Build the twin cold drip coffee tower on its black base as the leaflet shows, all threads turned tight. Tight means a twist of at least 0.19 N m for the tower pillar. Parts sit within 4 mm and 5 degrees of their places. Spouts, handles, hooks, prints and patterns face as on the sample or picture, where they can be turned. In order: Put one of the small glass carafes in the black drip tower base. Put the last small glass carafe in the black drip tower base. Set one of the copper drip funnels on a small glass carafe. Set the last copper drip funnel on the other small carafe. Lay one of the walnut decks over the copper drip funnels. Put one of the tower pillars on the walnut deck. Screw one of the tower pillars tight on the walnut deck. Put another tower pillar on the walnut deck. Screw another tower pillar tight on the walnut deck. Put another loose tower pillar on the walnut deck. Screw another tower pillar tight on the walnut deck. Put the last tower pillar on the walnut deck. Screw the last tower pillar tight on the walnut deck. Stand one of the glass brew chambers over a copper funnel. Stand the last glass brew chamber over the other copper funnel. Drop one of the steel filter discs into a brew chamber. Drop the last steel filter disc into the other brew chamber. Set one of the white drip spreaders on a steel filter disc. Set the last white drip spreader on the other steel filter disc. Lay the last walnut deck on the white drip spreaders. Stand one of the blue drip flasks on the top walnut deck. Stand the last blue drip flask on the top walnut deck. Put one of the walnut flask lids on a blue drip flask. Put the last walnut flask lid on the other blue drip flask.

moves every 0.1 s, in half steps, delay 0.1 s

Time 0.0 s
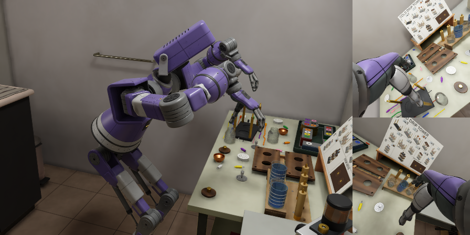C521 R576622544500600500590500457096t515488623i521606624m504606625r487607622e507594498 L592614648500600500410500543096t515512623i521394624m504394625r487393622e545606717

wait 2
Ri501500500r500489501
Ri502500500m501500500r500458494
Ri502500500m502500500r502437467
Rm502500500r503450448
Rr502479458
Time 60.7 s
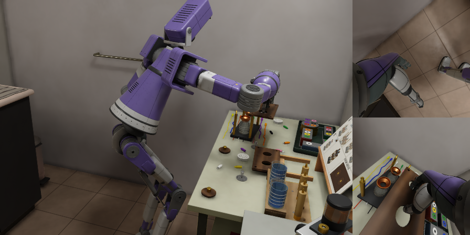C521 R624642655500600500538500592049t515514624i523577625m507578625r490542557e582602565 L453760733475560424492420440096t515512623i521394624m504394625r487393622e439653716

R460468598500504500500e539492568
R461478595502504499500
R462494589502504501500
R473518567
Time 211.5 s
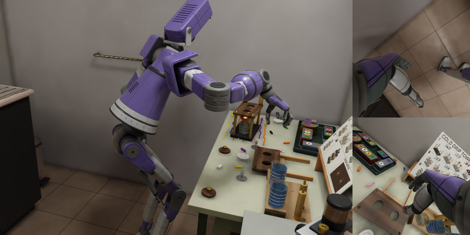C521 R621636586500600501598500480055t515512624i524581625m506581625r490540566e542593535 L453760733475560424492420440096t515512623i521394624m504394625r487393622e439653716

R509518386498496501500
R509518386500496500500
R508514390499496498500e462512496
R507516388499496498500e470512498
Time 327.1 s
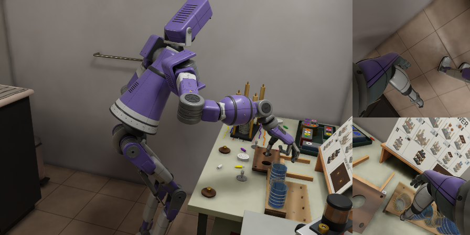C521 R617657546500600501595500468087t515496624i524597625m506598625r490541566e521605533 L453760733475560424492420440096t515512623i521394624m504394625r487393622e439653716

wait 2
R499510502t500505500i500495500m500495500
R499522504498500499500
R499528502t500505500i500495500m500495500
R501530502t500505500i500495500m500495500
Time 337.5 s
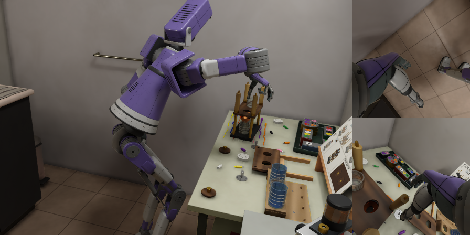C521 R615628647500600500599500488087t515496624i524597625m506597625r490540566e587568575 L453760733475559424492420440096t515512623i521394624m504394625r487393622e439652716

R494522384499490502500
R494520384500490500500
R494522386500490500500
R494522384500490500500
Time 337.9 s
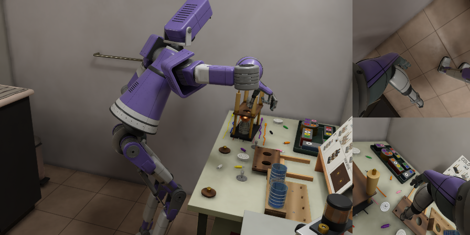C521 R613632624500600500600500495087t515496624i524597625m506597625r490540566e571580551 L453760733475560424492420440096t515512623i521394624m504394625r487393622e439652716

R494522384500492500500
R492520384500492500500
R492520384500490500500
R494522384498490501500e386556477
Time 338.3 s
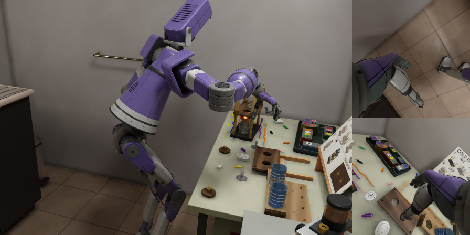C521 R612637600500600500600500501087t515496624i524597625m506597625r490540566e546595536 L453760733475560424492420440096t515512623i521394624m504394625r487393622e439652716

R494522386498490501500e400550490
R494522384500490500500
R494520386500490500500
R492522386498490501500e439518504
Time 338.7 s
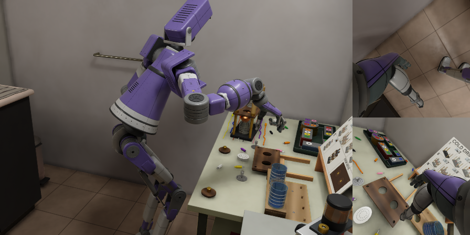C521 R610641576500600500600500509087t515496624i524597625m506597625r490540566e524605533 L453760733475560424492420440096t515512623i521394624m504394625r487393622e439652716

R492520386498490501500e452516505
R494520386500490500500e464516506
R494522384500490500500e478508504
R494520386499490498500e490506503
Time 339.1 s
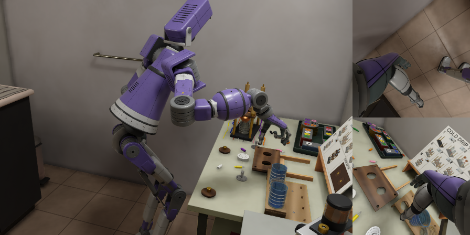C521 R609646552500600500599500516087t515496624i524597625m506597625r490540566e513608534 L453760733475559424492420440096t515512623i521394624m504394625r487393622e439652716

R493520388498490501500e501508502
R493520390498490501500
R493522390498490501500
R495522404498492499500
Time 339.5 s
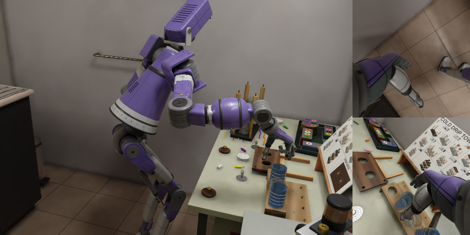C521 R607650528500600501597500523087t515496624i524597625m506597625r490540566e513609534 L453760733475559424492420440096t515512623i521394624m504394625r487393622e439652716

R496524424498494501500
R496526454
R499524480
R501514496
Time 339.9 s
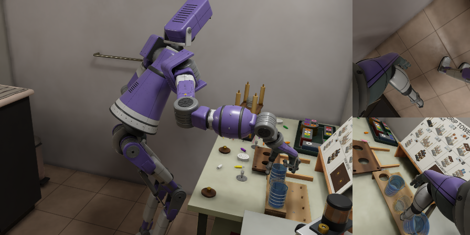C521 R606655512500600501596500527087t515496624i524597625m506597625r490540566e518609534 L453760733475560424492420440096t515512623i521394624m504394625r487393622e439652716

hold
hold
R498500501
hold
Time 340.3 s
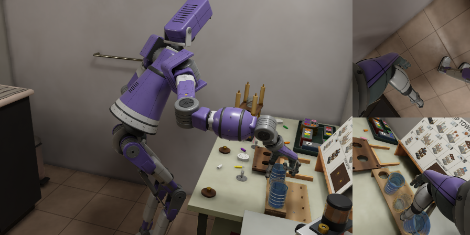C521 R606657512500600500596500527087t515496624i524597625m506597625r490540566e518609534 L453760733475560424492420440096t515512623i521394624m504394625r487393622e439652716

hold
hold
R500510500t500505500i500495500m500495500
R498522499499500498500e499516504
R498530499i500495500m500495500
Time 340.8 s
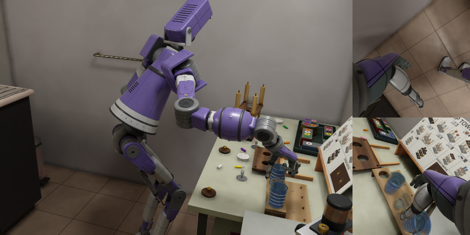C521 R606657512499600500596500527085t515497625i524596625m506596625r490540566e518609534 L453760733475560424492420440096t515512623i521394624m504394625r487393622e439652716

R500530500t500504500i500495500m500495500
R500530500t500504500i500495500m500495500
R500528500t500504500i500495500m500495500
R500522500t500504500i500495500m500495500
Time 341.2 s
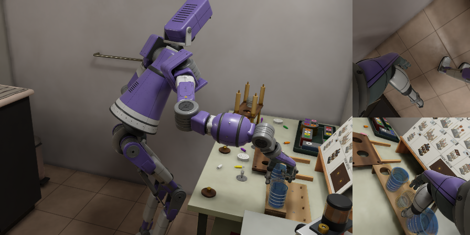C521 R606664512500600500596500527070t515503625i524588625m506589625r490540566e518612535 L453760733475560424492420440096t515512623i521394624m504394625r487393622e439652716

R500516500t500504500i500495500m500495500
Rt500504500i500495500m500495500e501496498
Rt500504500i500495500m500495500
Rt500504500i500495500m500495500
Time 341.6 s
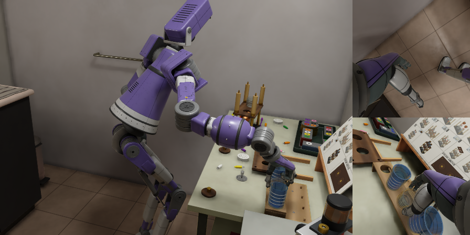C521 R606667512500600500596500527060t515508625i524582625m506582625r490540566e518613535 L453760733475560424492420440096t515512623i521394624m504394625r487393622e439652716

Rt500504500i500495500m500495500
Rt500504500i500495500m500495500
Rt499500500i499500500m500495500
Rt500505500i499498500m500498500
Rt501514498i499494499m500495498r500500498
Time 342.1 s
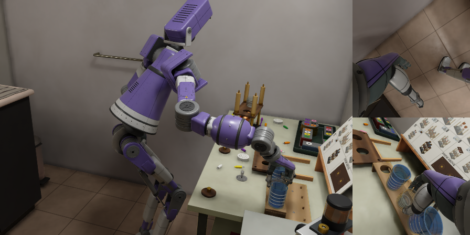C521 R606667512500600500596500527052t515510625i524578626m506577626r490540566e518613535 L453760733475560424492420440096t515512623i521394624m504394625r487393622e439652716

Rt501522497i499489499m500492498r500500497
Rt501522496i499489498m500490497
Rt501523496i499487498m500488497r500500497
Rr500500497
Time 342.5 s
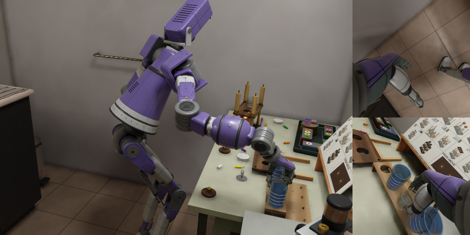C521 R606667512500600500596500527049t515513624i524577625m506577625r490541563e518613535 L453760733475560424492420440096t515512623i521394624m504394625r487393622e439652716

hold
R500496500r500500497
R500490500
R500482500
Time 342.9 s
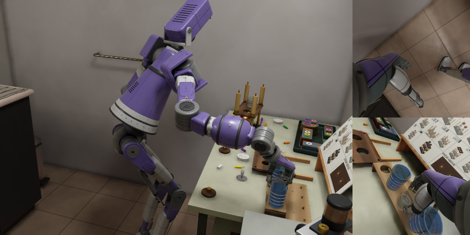C521 R606666512500600500596500527049t515513624i524577625m506577625r490541559e518613535 L453760733475560424492420440096t515512623i521394624m504394625r487393622e439652716

R500474500r500501498
R500454500
R501434502
R500414506r500501499
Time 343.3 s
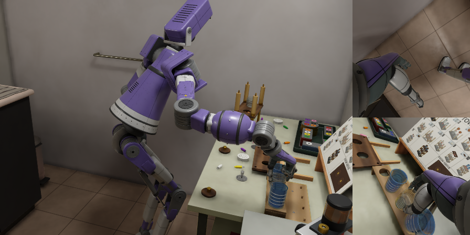C521 R606659512500600500596500527049t515513624i524577625m506577625r490542557e517610534 L453760733475560424492420440096t515512623i521394624m504394625r487393622e439652716

R499400513
R501400533e495478495
R502408555502502499500
R501428581500504500500
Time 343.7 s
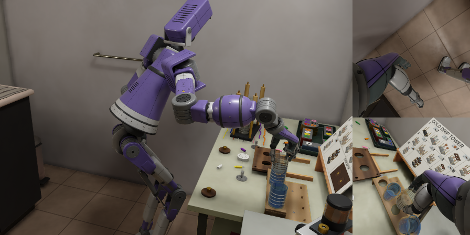C521 R606639517501600500596500527049t515513624i524577625m506577625r490542556e516605533 L453760733475560424492420440096t515512623i521394624m504394625r487393622e439652716

R501450595501506502500
R500464608501506502500e485492500
R502470609502506499500e498500501
R502474609502506499500
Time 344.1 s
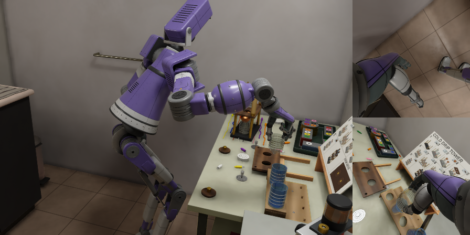C521 R606629536500600499597500523049t515513624i524577625m506577625r490542556e513602533 L453760733475560424492420440096t515512623i521394624m504394625r487393622e439652716

R502474609
R501474610502504499500e520488497
R501474610502506499500e537488498
R501472612502506499500e547484498
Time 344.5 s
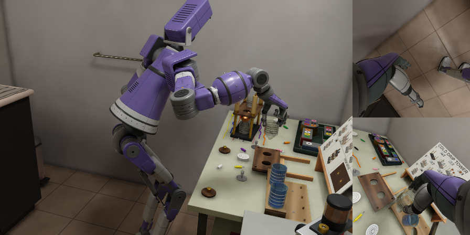C521 R606624559501600500598499519049t515513624i524577625m506577625r490542556e515600532 L453760733475560424492420440096t515512623i521394624m504394625r487393622e439652716

R502474609501506502500e557478497
R501474610501506502500e571474502
R502472609502506499500e581474507
R503474611502506499500
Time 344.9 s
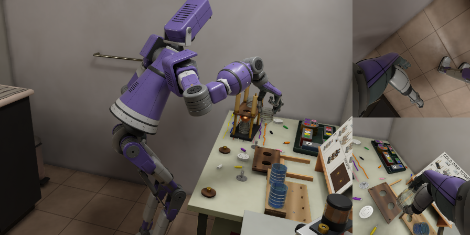C521 R607618582500600499599500515049t515513624i524577625m506577625r490542556e527596532 L453760733475560424492420440096t515512623i521394624m504394625r487393622e439652716

R501472612
R501472612501504502500
R501474610501506502500
R502474609502506499500
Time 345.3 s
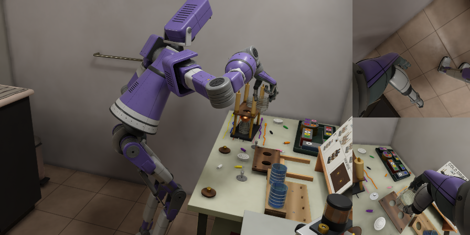C521 R607613605500600500599500511049t515513624i524577625m506577625r490542556e547589536 L453760733475560424492420440096t515512623i521394624m504394625r487393622e439652716

R501474610502506499500
R502474609502506499500e603456584
R502474609500506500500e596452594
R501472610500506500500e585452601
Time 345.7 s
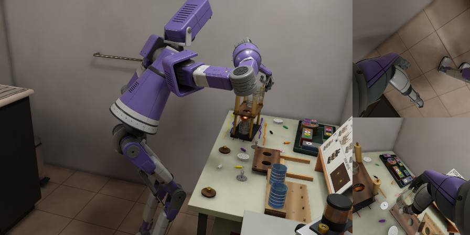C521 R608607628500600500600500507049t515513624i524577625m506577625r490542556e570581551 L453760733475560424492420440096t515512623i521394624m504394625r487393622e439652716

R499474610500506500500e575456608
R501474610500504500500e561458612
R502476609500504500500e547456614
R500490608502506499500e532452610
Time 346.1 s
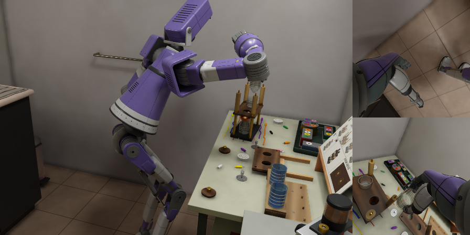C521 R608602650500600500600500503049t515513624i524577625m506577625r490542556e586571573 L453760733475560424492420440096t515512623i521394624m504394625r487393622e439652716

R501512603502506499500e523464601
R500548579e521500577
R501584551500502500500e520528553
R500606525e519546524
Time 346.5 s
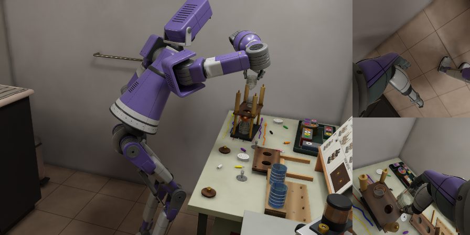C521 R608608670500600500600500499049t515513624i524577625m506577625r490542556e592565593 L453760733475560424492420440096t515512623i521394624m504394625r487393622e439652716

R500606508e515550508
R498594501e511548503
R499578498e506540500
R499554498e504524499
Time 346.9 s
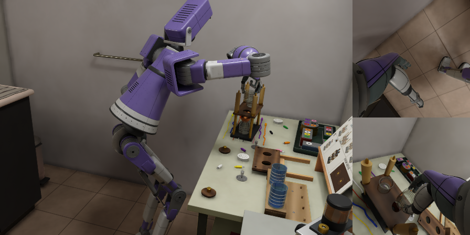C521 R608628672500600500600500499049t515513624i524577625m506577625r490542556e595574597 L453760733475560424492420440096t515512623i521394624m504394625r487393622e439652716

R499532498e502514499
R500514500
hold
hold
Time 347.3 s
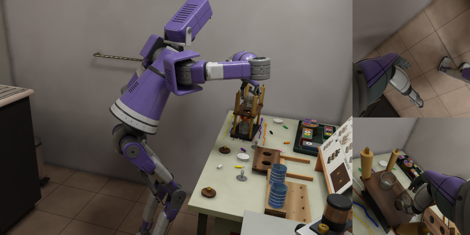C521 R608635671500600500600500499049t515513624i524577625m506577625r490542556e596578597 L453760733475560424492420440096t515512623i521394624m504394625r487393622e439652716

Rt503523496r500501500
hold
hold
R499500498
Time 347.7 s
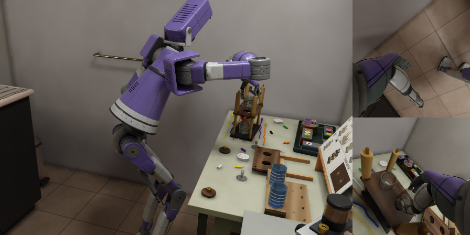C521 R608634671500600500600500499049t517513624i524577625m506576625r490543556e596578597 L453760733475560424492420440096t515512623i521394624m504394625r487393622e439652716

R499504498502500499500
R498514499
R498524501t500523496
R500526500
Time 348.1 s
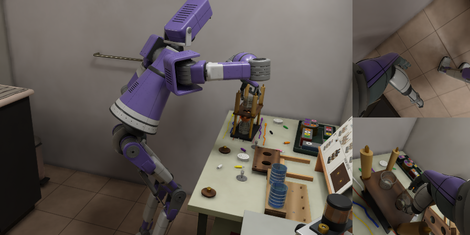C521 R608636671500600501600500499049t517513624i524577625m506576625r490543556e596579597 L453760733475560424492420440096t515512623i521394624m504394625r487393622e439652716

R500524500
R500520500
R500516500
R500512500
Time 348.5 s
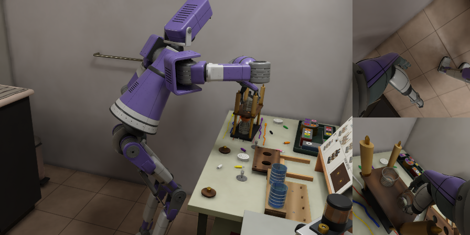C521 R608641671500600501600500499049t516513624i524577625m506576625r490543556e597582597 L453760733475560424492420440096t515512623i521394624m504394625r487393622e439652716

R500512500
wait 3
R500502500t500512499i499494499m500494499
Rt500501500i500499500m500499500
Rt500499500i500501500m500501500
Rt500499500i500502500m500502500
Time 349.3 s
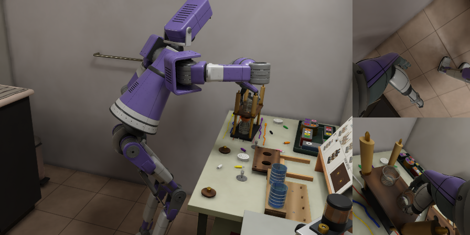C521 R608643671500600501600500499051t516511624i524577625m506577625r490543556e597583597 L453760733475560424492420440096t515512623i521394624m504394625r487393622e439652716

Rt500499500i500503500m500502500
Rt500498500i500503500m500503500
Rt500493500i500509500m500509500r500498504
Rt500495500r500499505
Rt500498500r500499505
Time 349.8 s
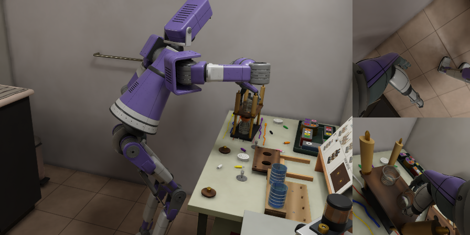C521 R608643671500600501600500499063t516506625i524585626m506584625r490542558e597584597 L453760733475560424492420440096t515512623i521394624m504394625r487393622e439652716

Rr500499505
Rr500499504
R500498500t499500500r500499504
R500492500
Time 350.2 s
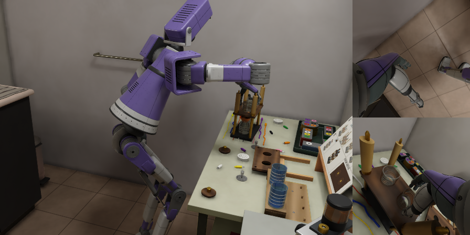C521 R608643671500600501600500499067t516506624i524588625m506587625r490541564e597584597 L453760733475560424492420440096t515512623i521394624m504394625r487393622e439652716

R500482500
R500466500
R500444500e496468499
R500420494499498498500e494454487
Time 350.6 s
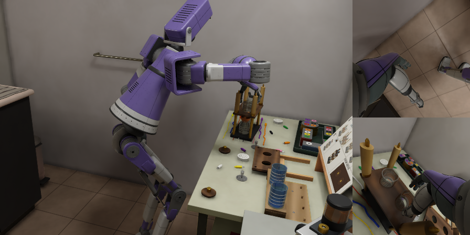C521 R608638671500600501600500499067t515506624i524588625m506587625r490540566e597582597 L453760733475560424492420440096t515512623i521394624m504394625r487393622e439652716

R504402482500494500500e486450471
R508422461500484500500e480468441
R516472429498472501500e471500400
R521526407498466501500e460534374
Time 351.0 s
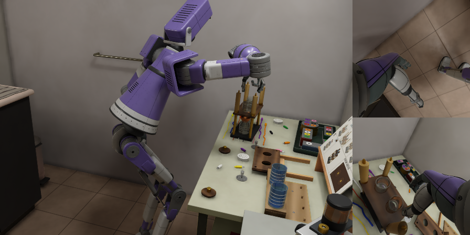C521 R609622666501600501600499507067t515506624i524588625m506587625r490540566e594573591 L453760733475559424492420440096t515512623i521394624m504394625r487393622e439652716

R522556403500464500500e448548369
R521572407500464500500e436552376
R518578414500466500500e431548396
R517586425500470500500
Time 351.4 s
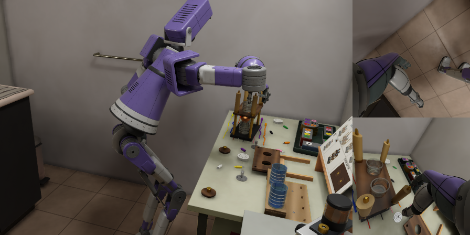C521 R613633646500600500595500532067t515506624i524588625m506587625r490540566e584582565 L453760733475559424492420440096t515512623i521394624m504394625r487393622e439652716

R514596436500476500500
R510604454500484500500
R507612471500490500500
R503604487500494500500
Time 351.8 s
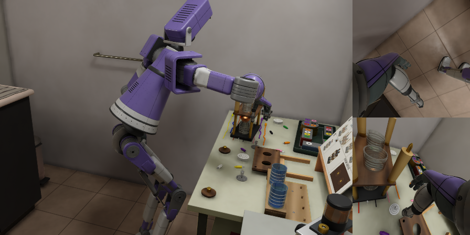C521 R616654635500600500589500546067t515506624i524588625m506587625r490540566e573590552 L453760733475560424492420440096t515512623i521394624m504394625r487393622e439652716

R499592496
R498568501500500500500e514514515
R500548500
R502524501
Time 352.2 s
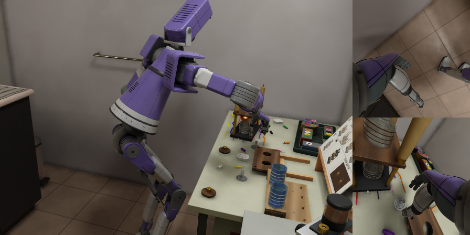C521 R616670634500600500588500548067t515506624i524588625m506587625r490540566e574595554 L453760733475560424492420440096t515512623i521394624m504394625r487393622e439652716

hold
hold
hold
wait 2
R499510498t500505500i499495500m500495500
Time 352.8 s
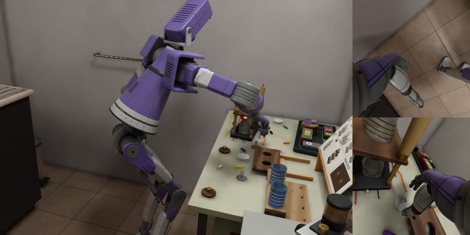C521 R616673634500600500588500548067t515506624i524588625m506587625r490540566e575596555 L453760733475560424492420440096t515512623i521394624m504394625r487393622e439652716

R499522498
R500530500i500495500m500495500
R500530500t500504500i500495500m500495500
R500526500t500504500i500495500m500495500
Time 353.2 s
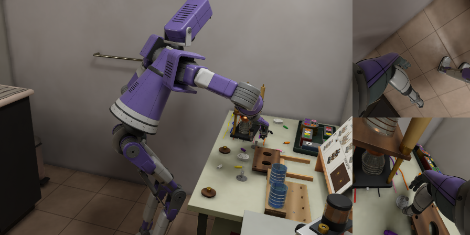C521 R616677634500600500588500548057t515510624i524583625m506582625r490540566e575597555 L453760733475560424492420440096t515512623i521394624m504394625r487393622e439652716

R500518500t500504500i500495500m500495500
R500508500t500504500i500495500m500495500
Rt500504500i500495500m500495500
Rt500504500i500495500m500495500
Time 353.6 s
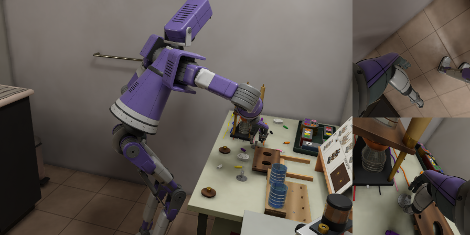C521 R616681634500600500588500548047t515514624i524577626m506576625r490540566e576599556 L453760733475560424492420440096t515512623i521394624m504394625r487393622e439652716

Rt500504500i500495500m500495500
Rt500504500i500495500m500495500
Rt500505500i500495500m500495500
Rt500505500i500494500m500495500
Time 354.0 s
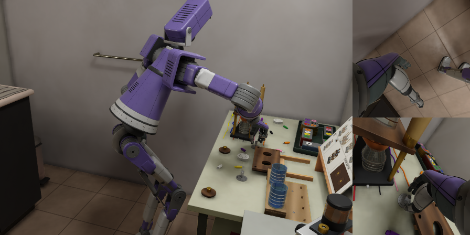C521 R616681633500600500588500548035t515520624i524570626m506569625r490540566e576599556 L453760733475560424492420440096t515512623i521394624m504394625r487393622e439652716

Rt500505500i500494500m500495500
Rt500505500i500494500m500495500
Rt500505500i500494500m500495500
Rt500505500i500494500m500495500
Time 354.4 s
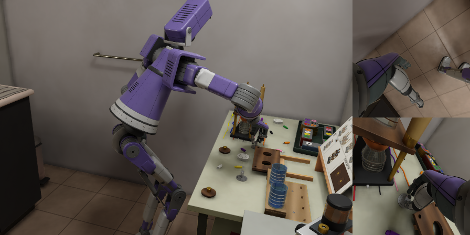C521 R616681633500600500588500548022t515526625i524562626m506563625r490540566e576599556 L453760733475560424492420440096t515512623i521394624m504394625r487393622e439652716

Rt500505500i500494500m500495500
Rt500505500i500494500m500495500
Rt500505500i500494500m500495500
Rt500506500i500494500m500495500
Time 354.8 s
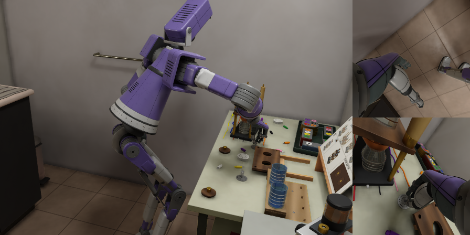C521 R616681633500600500588500548010t515532625i524555626m506556626r490540566e576599556 L453760733475560424492420440096t515512623i521394624m504394625r487393622e439652716

Rt500502500i500497499
Rt501506498i499496498m500498498r500500499
R500502500t501511496i498495497m500497497r500500497
Rt501512496i498494497m500496497
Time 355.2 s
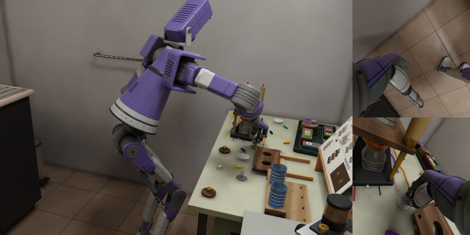C521 R616681634500600500588500548007t515532625i524553626m506554626r490540566e576599556 L453760733475560424492420440096t515512623i521394624m504394625r487393622e439652716

Ri498494498r500500497
Rm499496498r500500497
Rt501508498r500500497
Rr500500497
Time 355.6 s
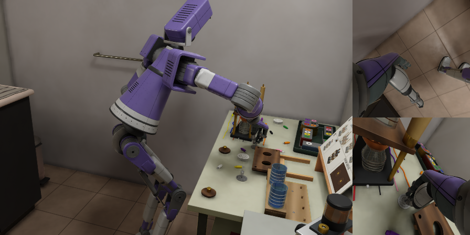C521 R616681634500600500588500548006t515534624i524554626m506555625r490541561e576599556 L453760733475560424492420440096t515512623i521394624m504394625r487393622e439652716

Rt502508498i499494498m500497499r500500497
hold
R500496500r500501498
R500490500
